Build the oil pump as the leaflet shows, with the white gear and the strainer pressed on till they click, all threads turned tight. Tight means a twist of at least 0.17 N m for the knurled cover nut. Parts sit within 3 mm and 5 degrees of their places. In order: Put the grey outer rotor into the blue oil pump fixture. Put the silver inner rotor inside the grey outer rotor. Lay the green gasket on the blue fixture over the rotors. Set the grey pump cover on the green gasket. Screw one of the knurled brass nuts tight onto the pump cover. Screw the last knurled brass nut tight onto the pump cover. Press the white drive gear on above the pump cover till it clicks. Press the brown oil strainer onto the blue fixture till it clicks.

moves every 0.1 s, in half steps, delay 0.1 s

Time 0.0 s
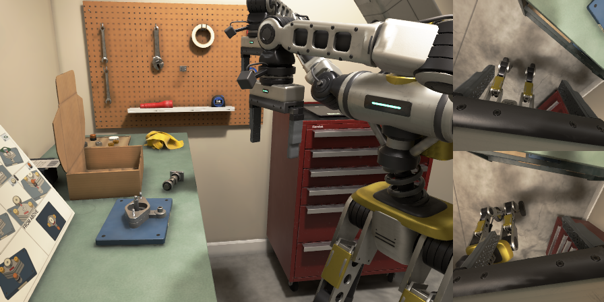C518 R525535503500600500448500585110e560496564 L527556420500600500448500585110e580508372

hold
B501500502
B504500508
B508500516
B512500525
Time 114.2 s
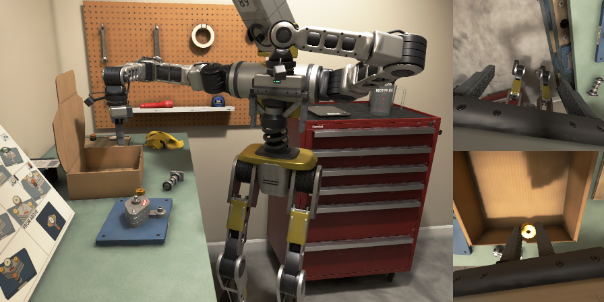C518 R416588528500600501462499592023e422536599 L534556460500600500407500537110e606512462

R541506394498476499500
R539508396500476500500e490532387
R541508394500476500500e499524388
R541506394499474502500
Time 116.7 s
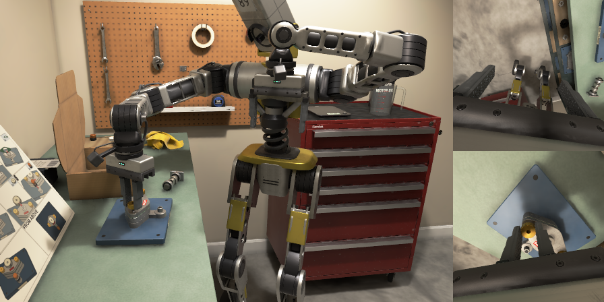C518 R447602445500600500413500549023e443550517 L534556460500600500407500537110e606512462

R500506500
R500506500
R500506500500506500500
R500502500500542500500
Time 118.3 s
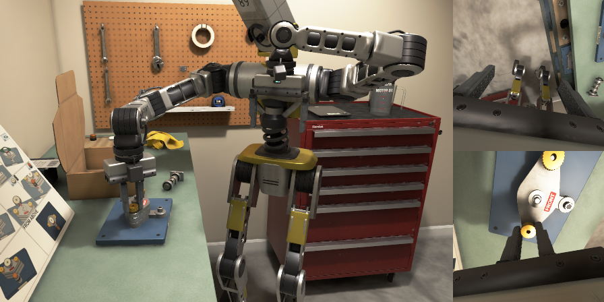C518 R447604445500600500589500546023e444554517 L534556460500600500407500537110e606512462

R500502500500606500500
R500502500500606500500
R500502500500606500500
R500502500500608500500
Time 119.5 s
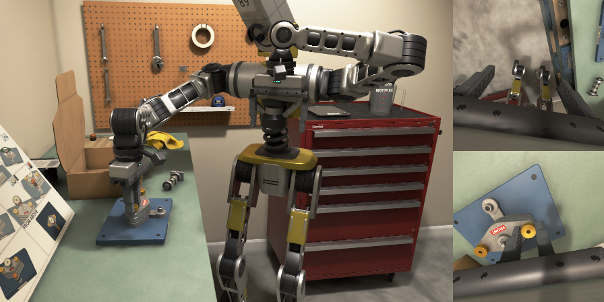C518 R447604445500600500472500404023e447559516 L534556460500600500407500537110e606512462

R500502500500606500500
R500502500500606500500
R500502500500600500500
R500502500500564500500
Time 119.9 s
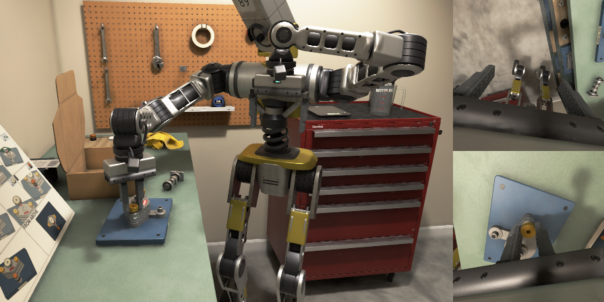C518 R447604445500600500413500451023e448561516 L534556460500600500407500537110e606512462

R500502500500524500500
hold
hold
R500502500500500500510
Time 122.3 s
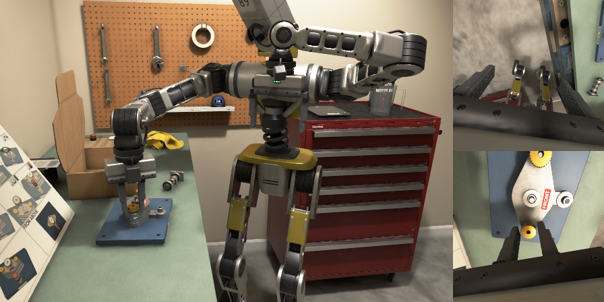C518 R447604445500600500586500551030e444554516 L534556460500600500407500537110e606512462

R500500500500386500500
R500500500501386498500
R500500500501386498500
R500500500500386500500
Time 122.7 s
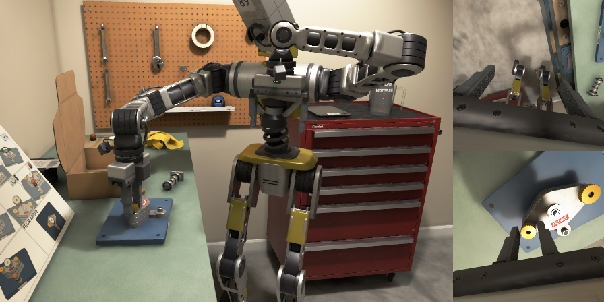C518 R447604445500600500520500598030e444553516 L534556460500600500407500537110e606512462

R500500500500386500500
R500500500500386500500
R500500500500386500500
R500500500500386500500
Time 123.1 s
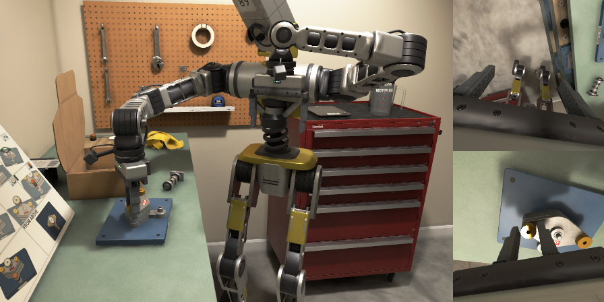C518 R447604445500600500441500580030e443551517 L534556460500600500407500537110e606512462

R500498500500386500500
R498498499500394500500
R500500500501432498500
R500502500501474498500
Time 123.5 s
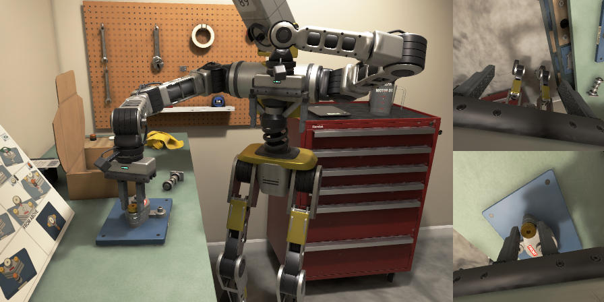C518 R447604444500600500401500516030e443550517 L534556460500600500407500537110e606512462

hold
hold
R500500500499500502489
hold
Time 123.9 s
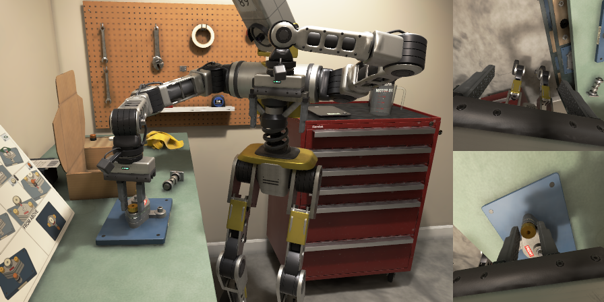C518 R447604444500600500401500511029e443550517 L534556460500600500407500537110e606512462

hold
R500500500500500500493
R500500500500508500500
R500500500500548500500
R500500500500590500500
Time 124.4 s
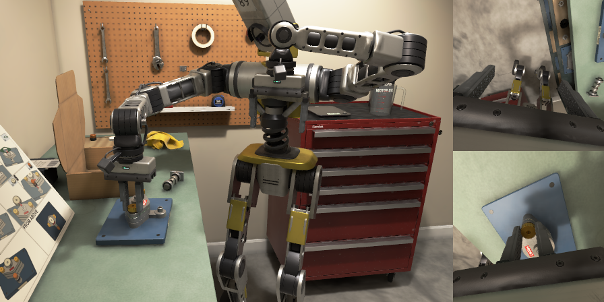C518 R447604444500600500401500512023e443550517 L534556460500600500407500537110e606512462

R500500500500610500500e504512498
R500500500500612500500
R500500500500614500500
R500500500500614500500
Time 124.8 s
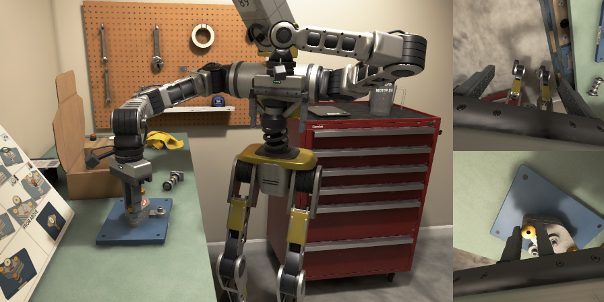C518 R447604444500600500434500575023e443552517 L534556460500600500407500537110e606512462

R500500500500614500500
R500500500500614500500
R500500500500614500500
R500500500500614500500
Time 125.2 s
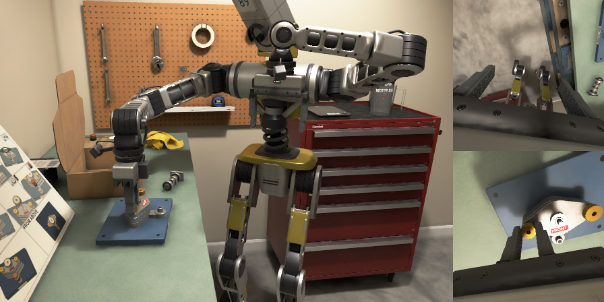C518 R447604445500600500511500599023e444553517 L534556460500600500407500537110e606512462

R500500500500614500500
R500500500500614500500
R500500500500614500500
R500500500500614500500
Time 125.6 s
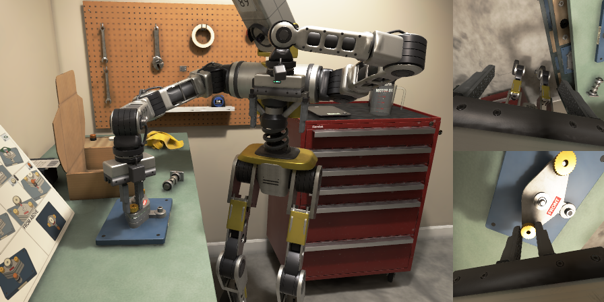C518 R447604445500600500581500558023e444554516 L534556460500600500407500537110e606512462

R500500500500614500500e506514499
R500500500500616500500
R500500500500616500500
R500500500500614500500
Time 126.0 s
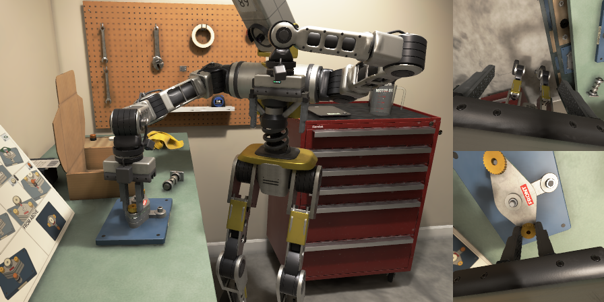C518 R447604445500600500598500478023e445556516 L534556460500600500407500537110e606512462

R500500500500614500500
R500500500500614500500
R500500500500614500500
R500500500500614500500
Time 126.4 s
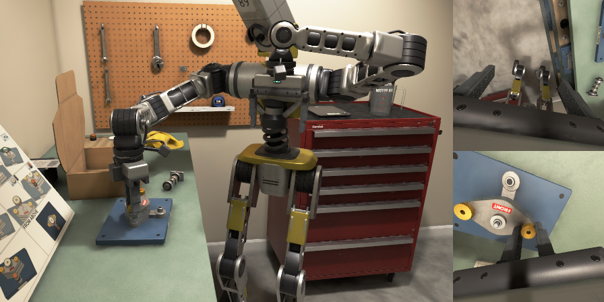C518 R447604445500600500549500413023e446558516 L534556460500600500407500537110e606512462

R500500500500614500500
R500500500500614500500e511516498
R500500500502614501500
R500500500500614500500
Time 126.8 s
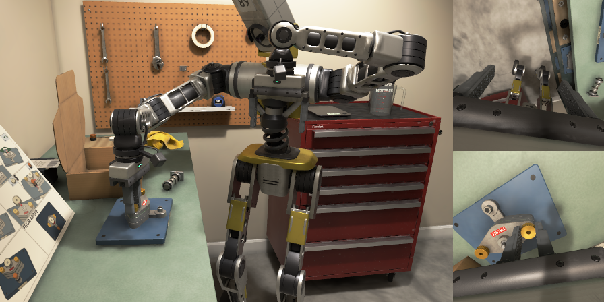C518 R447604445500600500469500405023e447560516 L534556460500600500407500537110e606512462

R500500500500614500500
R500500500500606500500
R500500500500568500500
R499500502500526500500
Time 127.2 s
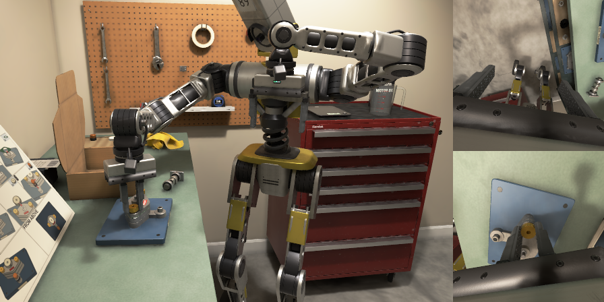C518 R447604444500600500410500457023e449562516 L534556460500600500407500537110e606512462

hold
hold
R500500500500500500510
R500500500500500500507
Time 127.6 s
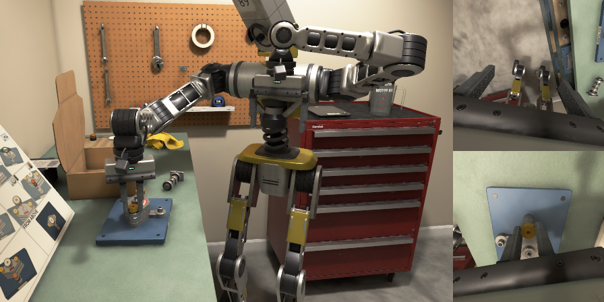C518 R447604444500600500405500468023e449562516 L534556460500600500407500537110e606512462

R500500500500492500500
R500500500500454500500
R500500500500412500500
R500500500500390500500
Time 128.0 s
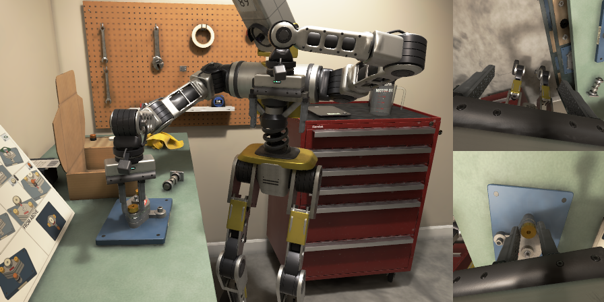C518 R447604445500600500410500456030e449562516 L534556460500600500407500537110e606512462

R500500500500386500500
R500500500500386500500
R500498500500386500500
R500500500500386500500
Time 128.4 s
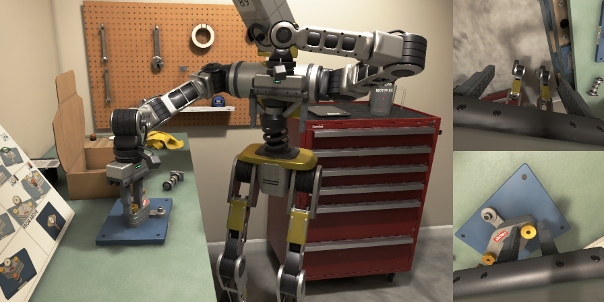C518 R447604445500600500471500404030e447559516 L534556460500600500407500537110e606512462

R500500500500386500500
R500500500500386500500
R500500500500386500500
R500500500500386500500e498498499
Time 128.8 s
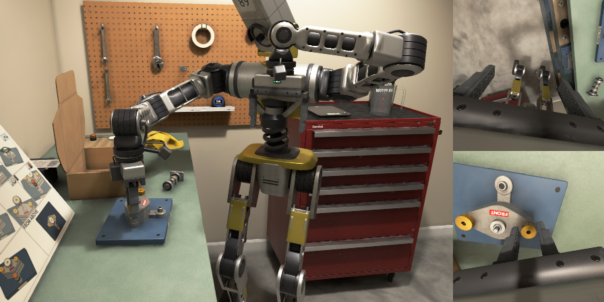C518 R447604445500600500551500414030e446557516 L534556460500600500407500537110e606512462

R500500500500386500500
R500500500500386500500
R498498499500386500500
R500500500500386500500
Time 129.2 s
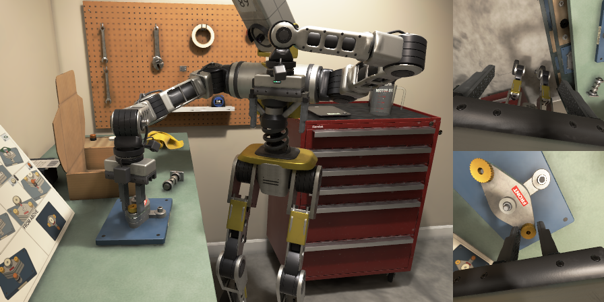C518 R447604445500600500598500481030e445556516 L534556460500600500407500537110e606512462

R500500500500386500500
R500500500500386500500
R500500500501386498500
R500500500501386498500
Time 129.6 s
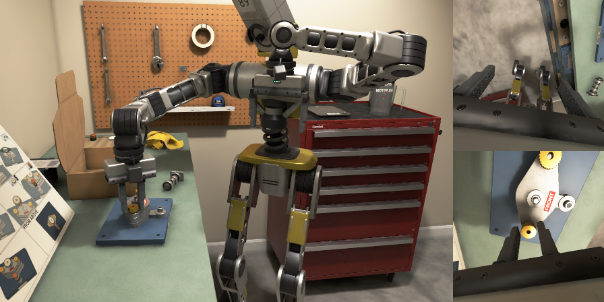C518 R447604445500600500580501560030e444554517 L534556460500600500407500537110e606512462

R500500500500386500500
R500500500500386500500
R500500500500386500500
R500500500500386500500
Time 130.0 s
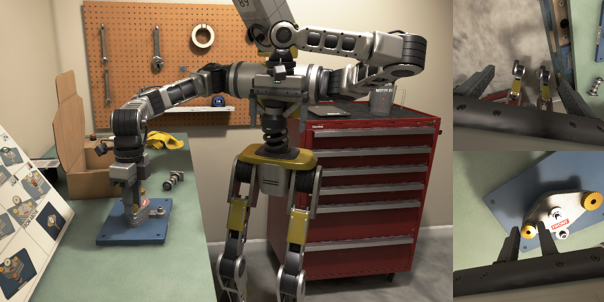C518 R447604445500600500509500600030e443552517 L534556460500600500407500537110e606512462

R500500500500386500500
R500500500500386500500
R500500500500386500500
R500500500500386500500
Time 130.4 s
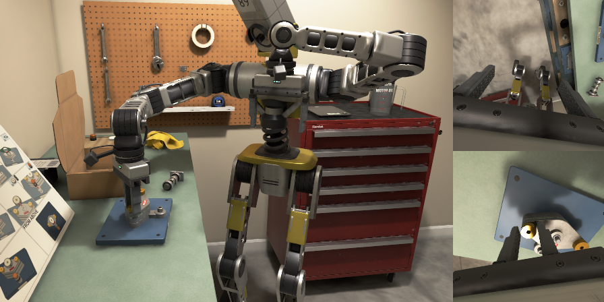C518 R447604445500600500433500574030e443551517 L534556460500600500407500537110e606512462

R500500500500394500500
R500500500500432500500
R500500500500474500500
R500500500
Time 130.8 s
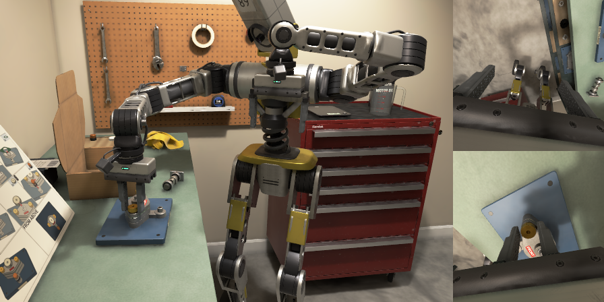C518 R447604445500600500401500513030e443550517 L534556460500600500407500537110e606512462

Re503508499
hold
hold
R500500500500500500489
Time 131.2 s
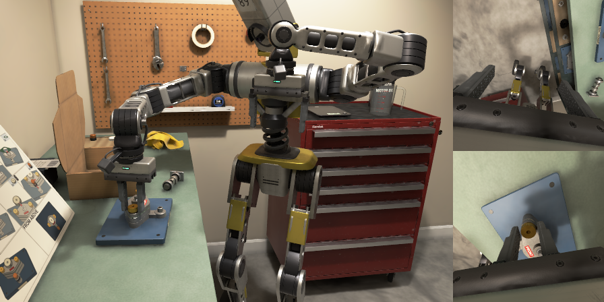C518 R447604445500600500401500511030e443551517 L534556460500600500407500537110e606512462

hold
hold
hold
R500500500500508500493
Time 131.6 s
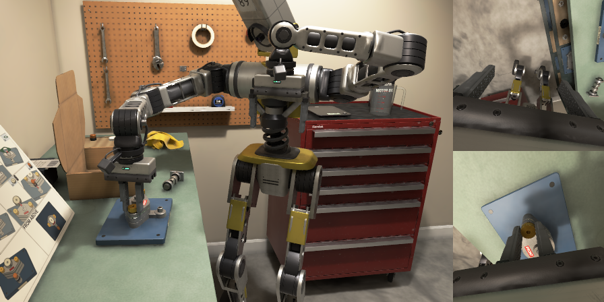C518 R447604445500600500401500511023e443551517 L534556460500600500407500537110e606512462

R500500500500546500504
R500500500500588500500
R500500500500610500500
R500500500500614500500
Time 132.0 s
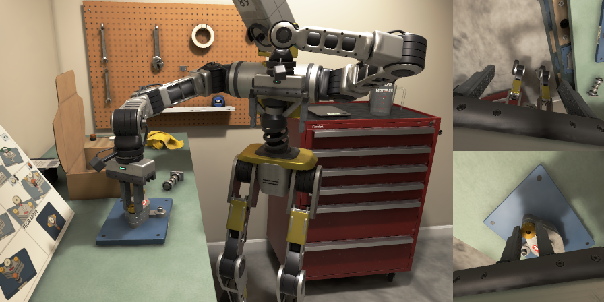C518 R447604445500600500414500551023e443551517 L534556460500600500407500537110e606512462

R500500500500614500500
R500500500500614500500
R500500500500614500500
R500500500500614500500
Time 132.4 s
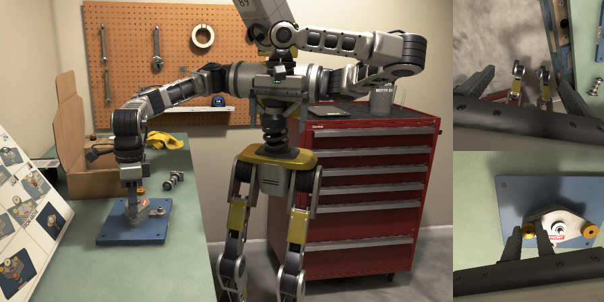C518 R447604445500600500480500598023e443552517 L534556460500600500407500537110e606512462

R500500500500614500500
R500500500500614500500
R500500500500614500500
R500500500500614500500e504512501
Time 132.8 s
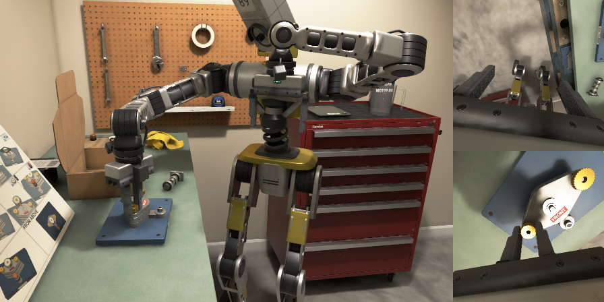C518 R447604445500600500559500580023e444553516 L534556460500600500407500537110e606512462

R500500500500614500500
R500500500500614500500
R500500500500614500500
R500500500500614500500
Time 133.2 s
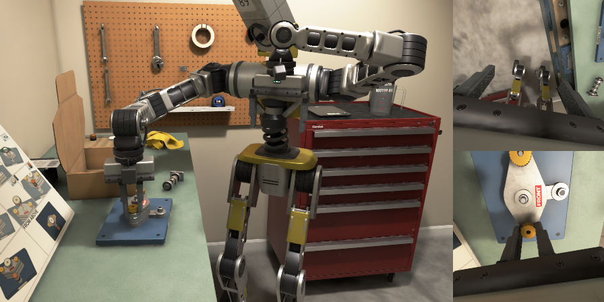C518 R447604445500600500599500510023e445555516 L534556460500600500407500537110e606512462

R500500500500616500500
R500500500500616500500
R500500500500614500500
R500500500500614500500e507516500
